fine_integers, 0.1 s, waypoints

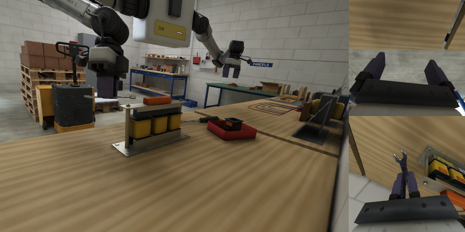R 502 -455 167, 28 -13 -95, -64 72 -29, 11. L 249 373 228, 0 0 -100, 0 -100 0, 94. Base. Camera 962 -583 252, -77 58 -27, 58 81 10
50154,-45546,16705,-10554,27094,-3373,1089,24928,37349,22789,31406,2,-10,9400,0,0,0

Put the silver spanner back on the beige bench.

48807,-52070,13380,-14150,26466,-3281,0,24940,37344,22778,31410,1,-14,9400,-33,-26,-3
